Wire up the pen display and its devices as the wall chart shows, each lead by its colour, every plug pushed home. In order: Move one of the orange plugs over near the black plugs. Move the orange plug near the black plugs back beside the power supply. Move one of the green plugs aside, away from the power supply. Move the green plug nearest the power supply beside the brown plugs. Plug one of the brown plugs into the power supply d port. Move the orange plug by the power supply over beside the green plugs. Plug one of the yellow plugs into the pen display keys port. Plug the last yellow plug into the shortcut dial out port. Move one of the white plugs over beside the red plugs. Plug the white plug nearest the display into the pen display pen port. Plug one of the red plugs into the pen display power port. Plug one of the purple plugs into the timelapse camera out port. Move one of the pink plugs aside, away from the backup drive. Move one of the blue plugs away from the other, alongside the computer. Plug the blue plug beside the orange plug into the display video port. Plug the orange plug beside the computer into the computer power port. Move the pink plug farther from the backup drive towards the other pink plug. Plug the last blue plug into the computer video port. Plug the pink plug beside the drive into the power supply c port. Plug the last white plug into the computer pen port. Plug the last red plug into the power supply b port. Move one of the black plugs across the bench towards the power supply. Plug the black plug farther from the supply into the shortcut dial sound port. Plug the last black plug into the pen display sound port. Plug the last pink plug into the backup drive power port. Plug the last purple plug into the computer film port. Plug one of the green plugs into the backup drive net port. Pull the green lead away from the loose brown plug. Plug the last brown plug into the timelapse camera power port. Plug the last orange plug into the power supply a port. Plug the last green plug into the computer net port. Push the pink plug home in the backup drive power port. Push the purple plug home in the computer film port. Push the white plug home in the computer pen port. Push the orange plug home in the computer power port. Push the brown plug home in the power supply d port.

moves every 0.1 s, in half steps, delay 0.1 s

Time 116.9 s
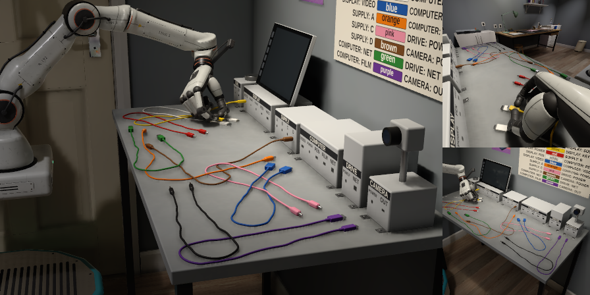C518 R497632715545582466438502422000t526551655i526579657m509564588r486562578l468560571e394554725

Rt500504498i500496498m500500501
Rt500499500i499500500m500500501l499500500
Ri500501500m500500499
Rt500498500i500502500
Rt500497500i500503500l501500500
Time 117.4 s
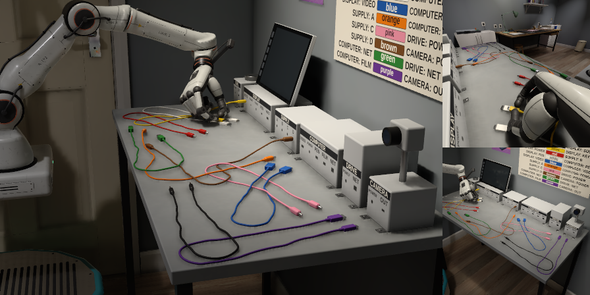C518 R497632715545582466438502422000t526550655i526580657m509564588r486562578l467560571e394554725

Rt500497500i500505500m500498506r500497504l501500502
Rt499498500m500499508r500497509l502498504
Ri499503500m500499508r500498506l501498506
Rt499500500m499500509r500499509l502497509
Rm499500508r500499507l501499505
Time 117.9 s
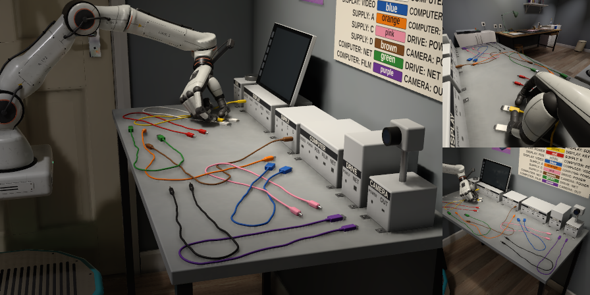C518 R497632715545582466438502422006t525547655i525585657m509563596r486559586l469558577e394554725

Rm500500503r500499507l500500504
Rm500500503r500500503l500500502
Rm500500503r500500502
hold
Rm500500502l501499501
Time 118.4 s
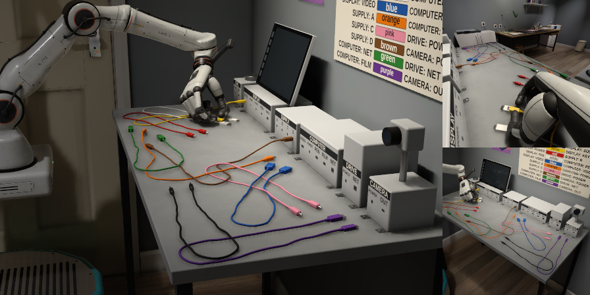C518 R497632715545582466438502422006t525547655i525586657m509562604r486557594l469557583e394554725

R498502501502508499500l501499501
R495508503503520501500l501499501
R495512503504520503500
R496512502504512503500l500500501
R497508499503506501500
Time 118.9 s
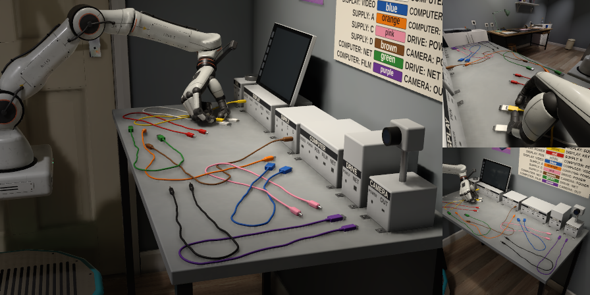C518 R496634715540583463429502429006t525547655i525586657m509562605r486557594l470555584e398559727

R499504498500502500500
hold
Rl501500500
hold
Rt499502500i500498500
Rt500505500i501495500
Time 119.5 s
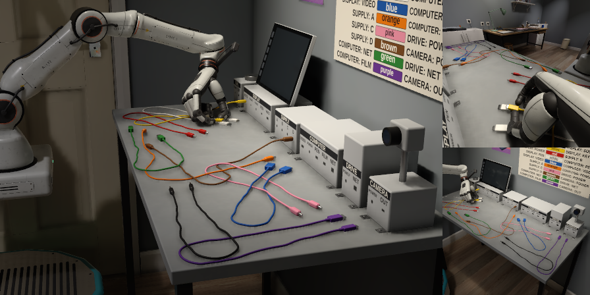C518 R496635715539584462428502430005t525547655i525586657m509562605r486557594l470556585e399559727

hold
Rt500504500i501495500
Rt500500499i500499499
Rt500502498i500497498m500500497r500500497l500500498
Rt500503498i500496498m500500495r500500496l500500496
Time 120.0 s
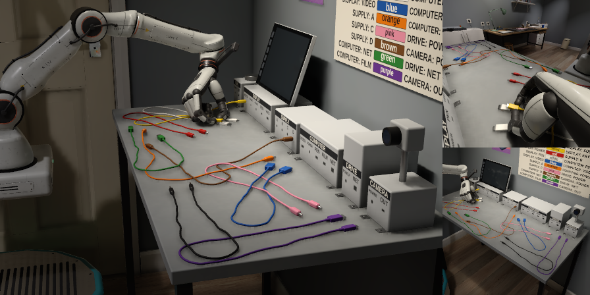C518 R496635715539584462428502430000t525551655i526582657m509562605r486557594l470556584e399559727

Rr500500496
Rm500500495r500500496l501501496
Rm500500496r500500496l501501497
Rm500500496r500500496l500501497
Rm500500497r500501497l500501497
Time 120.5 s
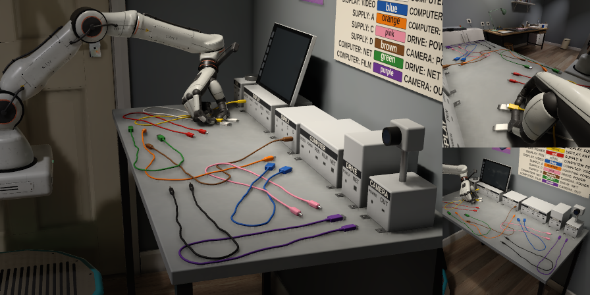C518 R496635715539584462428502430000t525551654i526581656m509562597r486557588l470557579e399559727

hold
Rr499502498
hold
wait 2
R499490498
R499480498
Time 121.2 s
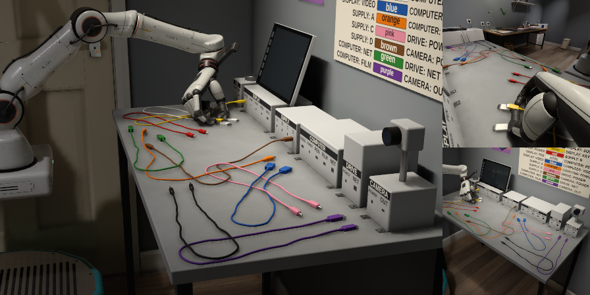C518 R496634715539584462428502430000t525551654i526581656m509562595r486559584l470558576e399559727

R499474498t500502499i500498499
R499476498l500500501
R499484498m500500501r500500501
hold
Rm500500502l501499501
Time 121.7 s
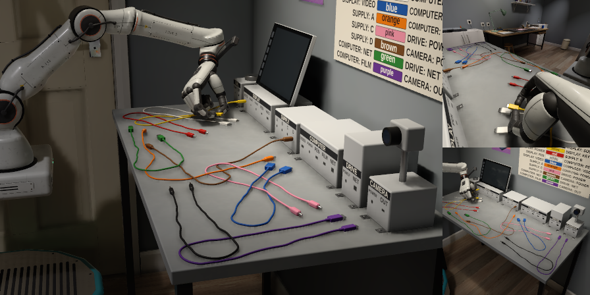C518 R496630715540584462428502430000t524551654i526582657m509562596r486559585l469557577e398558726

hold
Rt500503499i500497499r500500501
Rt500506498i501494497r500500499
Rt501509496i502491495m500501497r500501498l501501498
Rt501509496i502490495m500500496r500501496l501501497
Rm500500496r500501496l500501497
Rm500501496r500501496l500501497
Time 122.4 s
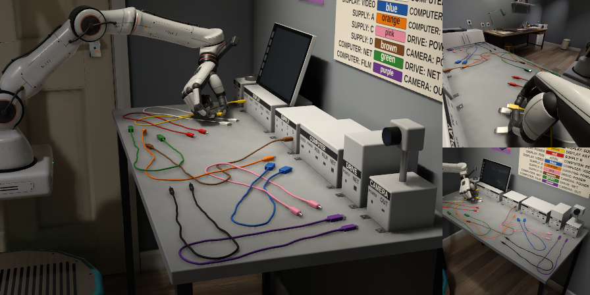C518 R496630715540584462428502430000t524552654i526581656m509562593r486559583l470558575e398558726

hold
R499498498500498500500m500501498r499501498
R503494496500486500500
R507492492500472500500
R509492491502464499500t502510496m500500499r500501499
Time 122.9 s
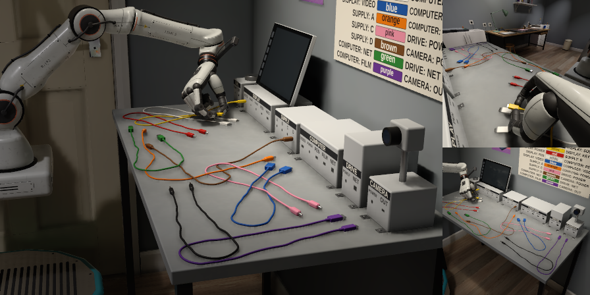C518 R497630715542584465434502425000t524552654i526580656m509564590r485560580l469559573e395554725

R507492492503464501500t502512495i502489495
R507492492501464502500t502514493i502487493
R509492491501464502500t502516492i503484491l500501500
R510492493501464502500t503518491i504483490
R509490491500464500500t503519490i504481489
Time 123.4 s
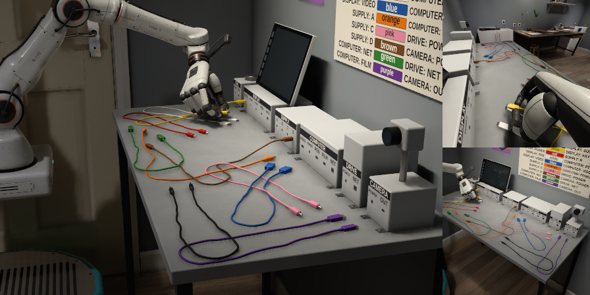C518 R500628714550584482462502407000t524553653i526580656m509564589r486561579l469559572e385544720

R509492491500464500500
R507492492500464500500t504519491i498481489
R507492492500464500500
R505494493502464499500
R503496496503464501500
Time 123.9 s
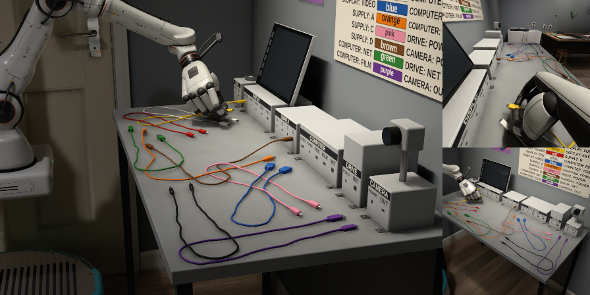C518 R503627713553585499496502400000t524553653i526580656m509564589r486561579l468560572e375537714

R500496496500464500500
R500496496500464500500
R500498496500464500500
R501498497500464500500
R498496496502466499500
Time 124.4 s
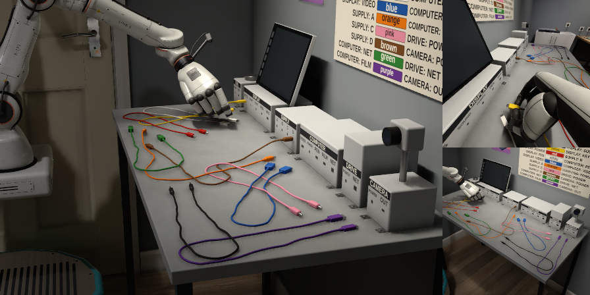C518 R504627713550585518530502404000t524553653i526580656m509564589r486561579l468560572e366533708

R500496496502464499500
R500498496500466500500
R500496496499480498500
R499496498
R500498500500498500500
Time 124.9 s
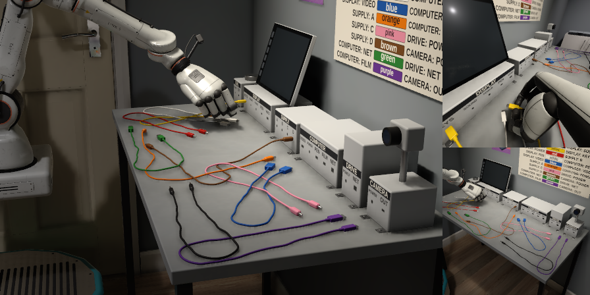C518 R504627714544585530553502415000t524553653i526580656m509564589r486561579l468560572e362531705

Rt503515493i503484491m500501499l501500499
R499498498t503511496i503488494m500501498r500501498l500500498
Rt502508497i502491495l500500499
R497496504500502500500m499500500r500501499
R487484534500510500500m500500501l501500501
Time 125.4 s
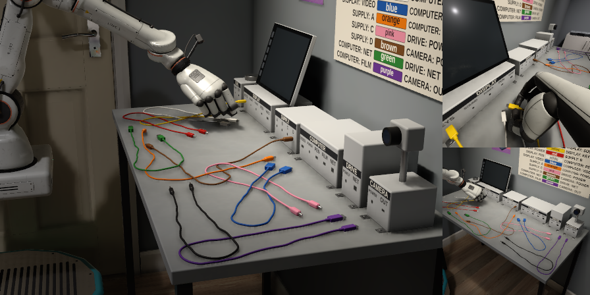C518 R504627714544585530553502415000t525552654i526581657m509565587r486562578l468560571e362531705

R477470571499518503500
R472466592496522505500t502511495i502488494r500500501
R472474599496522505500t502513494i502486493
R472488599497522506500t502515493i503485492m500499501
R471498598498522505500t503517492i504483490
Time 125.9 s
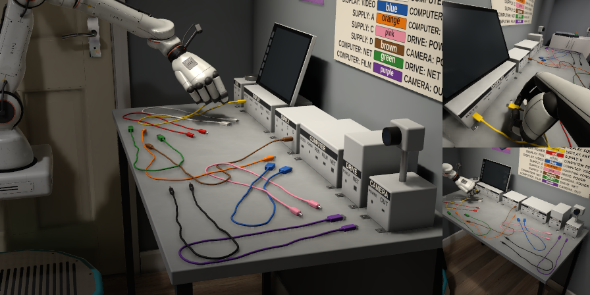C518 R497621734546586520537501407000t525553654i526580656m509565588r486562579l468560572e363532713

R472504599498524505500t503519491i504481489
R473508597499522507500t503520490i501480488
R477514583499518507500t504519490
R481516565500514504500
R484512547502510504500
